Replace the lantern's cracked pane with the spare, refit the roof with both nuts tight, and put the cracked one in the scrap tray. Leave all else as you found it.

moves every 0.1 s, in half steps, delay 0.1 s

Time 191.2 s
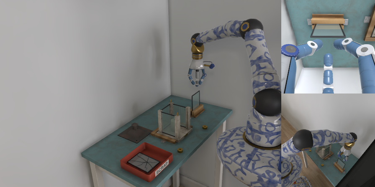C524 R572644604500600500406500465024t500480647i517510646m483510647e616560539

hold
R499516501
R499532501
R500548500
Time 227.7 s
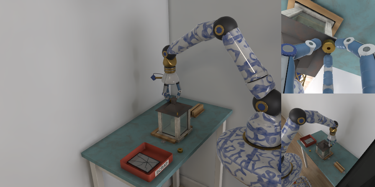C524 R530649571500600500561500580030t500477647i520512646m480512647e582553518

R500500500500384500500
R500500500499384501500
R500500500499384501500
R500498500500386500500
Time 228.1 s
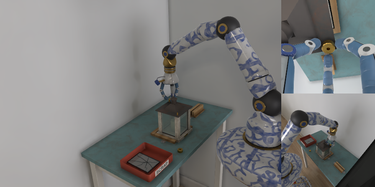C524 R530650571500600500476500597030t500476647i520512646m480512647e586553523

R500500500500386500500e522506524
R500500500499386501500
R501500501499384501500
R500500500501386501500
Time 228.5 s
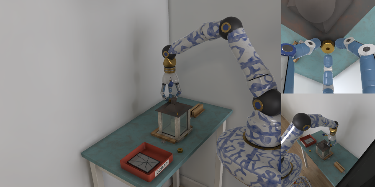C524 R530650571500600500410500544030t500476647i520512646m480512647e590555527

R500500500501386501500
R500498500500386500500
R500500500500384500500
R500500500499386501500e523518528
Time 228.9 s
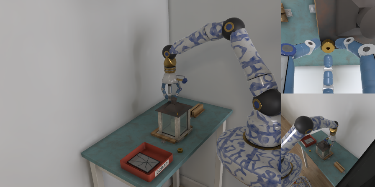C524 R530649571500600500409500459030t500476647i520512646m480512647e594557532

R500500500499386501500
R501504501501386501500
R500506500501384501500
R500508500500386500500
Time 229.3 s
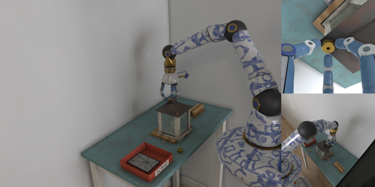C524 R530650571500600500473500404030t500476647i520512646m480512647e598560537

R500508500500386500500t500505500i496498500m505497500e519528529
R501504499501386501500e522528529
R501500499501440501500t500505500i496498500m505497500
R500500500500532500500t500505500i496498500m505497499
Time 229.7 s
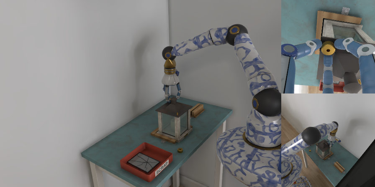C524 R530651571500600500558500419024t500480647i518510646m483510647e603566543

R500502500499594499500t500503500i496498500m501499499
R500500500500614500500t500500499i496497500
R500500500500616500500t500505497i495497497m507495496
R500500500499616499500t500510495i488494493m514491493
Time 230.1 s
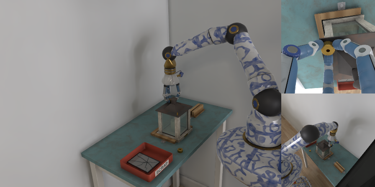C524 R530652571500600500510500401021t500482647i516509647m484510647e600563540

R500500500499616499500t500514494i483493490m519489490
R500498500500616500500m517489490e484484479
R500498500501614499500i483494491
R499498499499614499500
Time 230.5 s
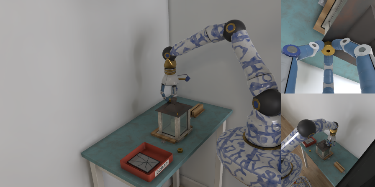C524 R530652571500600500430500429017t500484646i516507646m486509646e596559535

R499498499500614500500t500511495i482494491m516489491
R500498500501614499500
R500500500499614499500
R500500500499614499500
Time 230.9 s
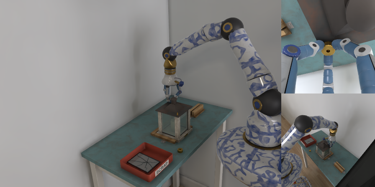C524 R530652571500600500400500509017t500484646i515508646m485509646e591556529

R500500500500614500500e486494483
R500500500501616499500
R500500500499614499500
R500500500500614500500i482495491m518490491
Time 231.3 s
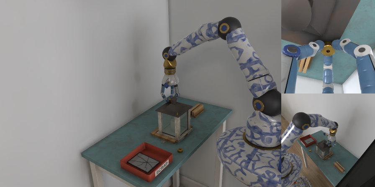C524 R530652571500600500443500582017t500484646i515508646m485508647e587554525

R500500500500616500500
R500500500500614500500
R501500499500614497500
R501500499500614497500e486498486
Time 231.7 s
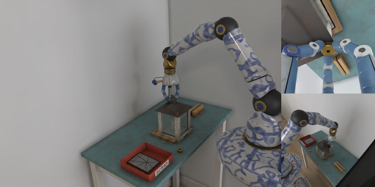C524 R530652571500600500528500596017t500484646i514508646m485509647e583553521

R501500499500614500500
R501500499500616500500
R501500499501616499500
R501500499501614499500
